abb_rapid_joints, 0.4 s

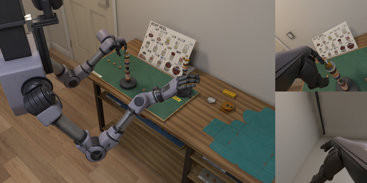R joints 26 14 111 138 30 -136, 684 -318 495, 92 -36 -18, 16 -9 98, 96, tips 15 -12 123, 26 105 124, 5 106 125, -16 106 122, -40 102 103. L joints 26 6 105 -19 -91 35, 579 371 289, 20 2 -98, -74 -65 -16, 27, tips 15 -16 124, 23 -73 125, 5 -43 74, -11 -40 66, -27 -38 59. Torso joints 491. Base. Camera 94 -1194 1369, 26 71 -66, 93 -36 -1
T_ROB_R: MoveAbsJ [25.8,14.3,110.5,137.9,30.2,-135.7], vmax, fine, tool0;
T_ROB_R: g_MoveTo 96.0;
T_ROB_R: Set_thumb [15.0,-12.1,123.1];
T_ROB_R: Set_index [25.9,105.5,124.4];
T_ROB_R: Set_middle [5.0,106.4,125.3];
T_ROB_R: Set_ring [-16.1,106.2,121.7];
T_ROB_R: Set_little [-39.7,102.0,103.2];
T_ROB_L: MoveAbsJ [26.2,5.7,105.3,-18.8,-90.6,35.3], vmax, fine, tool0;
T_ROB_L: g_MoveTo 26.9;
T_ROB_L: Set_thumb [14.9,-16.1,124.5];
T_ROB_L: Set_index [22.8,-72.7,125.1];
T_ROB_L: Set_middle [5.0,-43.5,74.0];
T_ROB_L: Set_ring [-11.3,-40.0,65.9];
T_ROB_L: Set_little [-27.1,-37.8,59.0];
Set_torso [490.8];
Set_base [0.0,0.0,0.0];

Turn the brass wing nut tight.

T_ROB_R: Set_thumb [15.0,-12.0,123.1];
T_ROB_R: Set_index [25.9,105.4,124.4];
T_ROB_R: Set_ring [-16.1,106.2,121.8];
T_ROB_L: MoveAbsJ [28.7,0.4,101.1,-24.0,-88.5,34.7], vmax, fine, tool0;
T_ROB_L: g_MoveTo 29.7;
T_ROB_L: Set_thumb [15.0,-16.1,124.5];
T_ROB_L: Set_index [23.0,-78.9,125.8];
T_ROB_L: Set_middle [5.0,-43.4,73.9];
T_ROB_L: Set_ring [-11.3,-40.1,66.1];
T_ROB_L: Set_little [-27.5,-38.0,58.2];
Set_base [0.1,0.0,0.0];
